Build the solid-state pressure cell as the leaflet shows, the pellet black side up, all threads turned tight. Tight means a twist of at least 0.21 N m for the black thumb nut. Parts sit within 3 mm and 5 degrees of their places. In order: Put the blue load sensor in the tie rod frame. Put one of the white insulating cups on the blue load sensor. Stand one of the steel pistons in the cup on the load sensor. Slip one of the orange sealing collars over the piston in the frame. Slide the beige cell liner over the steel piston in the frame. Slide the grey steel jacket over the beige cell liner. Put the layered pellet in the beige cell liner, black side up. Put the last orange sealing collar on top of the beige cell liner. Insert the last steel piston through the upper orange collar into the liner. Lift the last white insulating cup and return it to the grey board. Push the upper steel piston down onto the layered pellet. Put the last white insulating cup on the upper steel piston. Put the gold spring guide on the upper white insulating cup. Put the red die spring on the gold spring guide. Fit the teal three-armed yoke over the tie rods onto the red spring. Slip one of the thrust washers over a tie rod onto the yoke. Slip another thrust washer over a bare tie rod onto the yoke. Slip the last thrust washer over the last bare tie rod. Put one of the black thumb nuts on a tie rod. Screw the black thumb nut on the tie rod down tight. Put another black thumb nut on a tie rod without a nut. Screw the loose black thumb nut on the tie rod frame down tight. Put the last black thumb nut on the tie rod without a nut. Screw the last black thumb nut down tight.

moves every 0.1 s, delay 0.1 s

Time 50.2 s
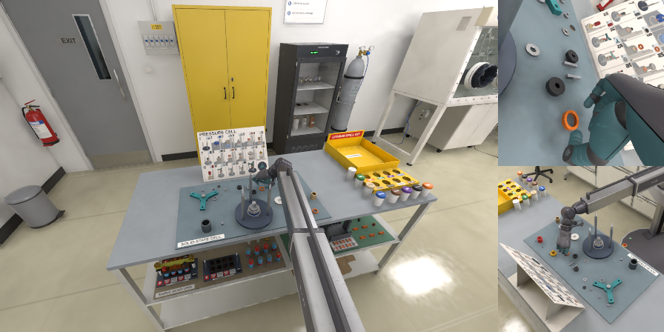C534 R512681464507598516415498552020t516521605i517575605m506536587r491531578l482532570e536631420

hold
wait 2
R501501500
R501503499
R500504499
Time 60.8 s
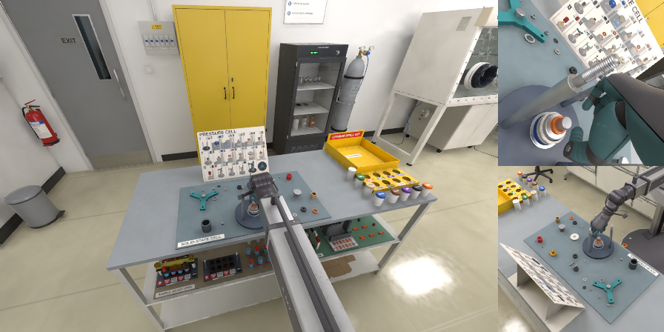C534 R500653417515598508470497595013t517525604i517571606m507535583r492530574l482531566e511605364

R501450501r499501503l500501502
R501454501l500501502
R501465501r500501502l500501502
R501477501l500501502
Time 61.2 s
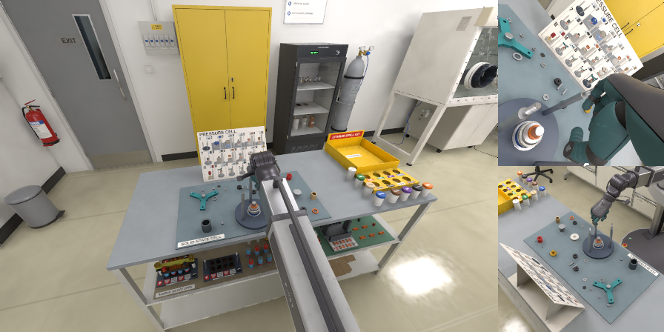C534 R500631417515598508470497595014t517525604i517571606m507536586r491531577l482532568e511589364

R501489501
R502496500
Rl500500501
hold
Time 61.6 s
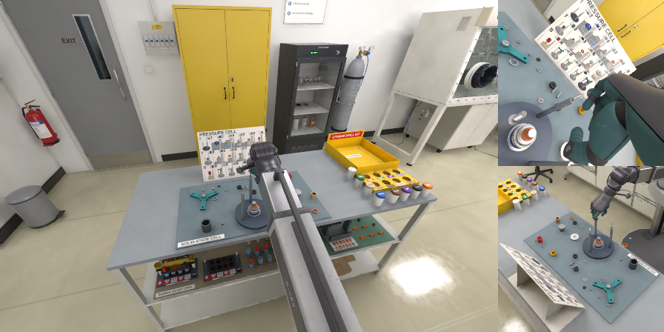C534 R501628417515598508470497595014t517525604i517571606m507536586r491532578l482533569e511586364

hold
Rt501498503i499504505
Rt502489511i498514512
R501500501t501478516i498525513
Rt499472514i499528508
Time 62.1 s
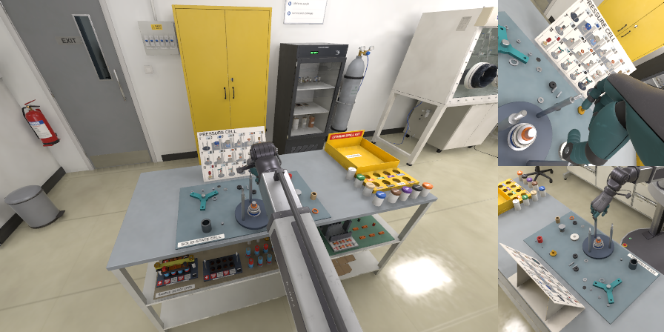C534 R501628417515598508470497595037t519510618i515589619m507536586r491532578l482533570e511586364

Rt497475507
hold
hold
hold
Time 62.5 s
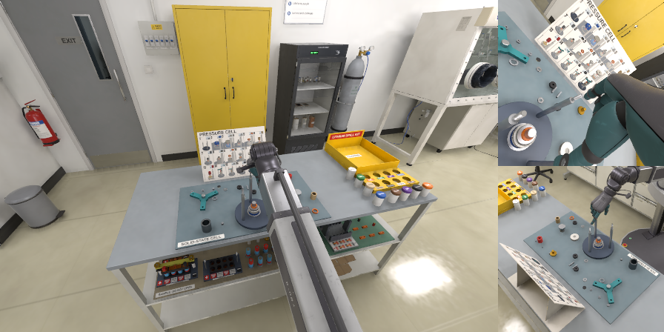C534 R501628417515598508470497595064t516491622i515603619m507536586r491532578l482533570e511586364

R509493504t499503500i500499500
R520488507t499507500i500496501
R533493512500499500500t499510500i500493502
R544501516500497500500t500511500i500491503
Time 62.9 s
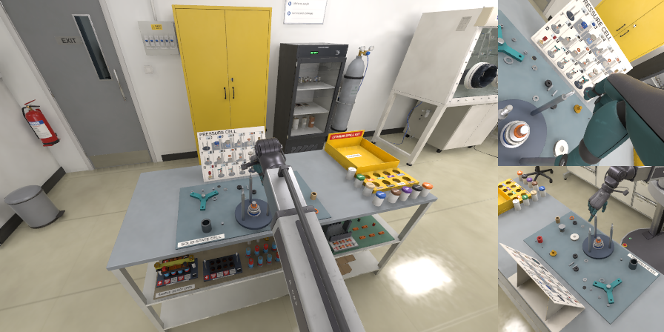C534 R511625420515598508468497595054t515498622i516598620m507536586r491532578l482533570e518584367

R548511517499496500500t500511500
R549518517499496499500t500511500i500494501
R547523516500495499500t500510500i500494501
R545525516500494500500t500507500i500492501
